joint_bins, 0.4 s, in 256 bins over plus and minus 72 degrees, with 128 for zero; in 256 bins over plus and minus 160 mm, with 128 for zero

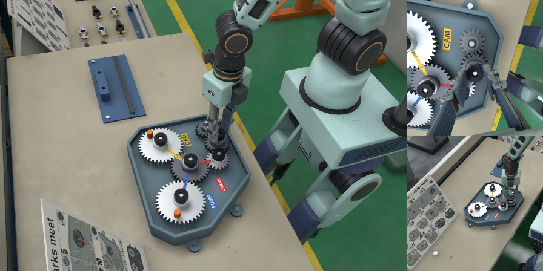R joints -12 9 -20 145 6 26 -127, 299 -32 101, 0 0 -100, -91 -41 1, 32. Torso joints 405. Base. Camera 605 551 828, -27 -60 -75, -94 34 7

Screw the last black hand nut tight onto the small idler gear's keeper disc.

128 128 128 128 128 128 128 34 128 128 128 128
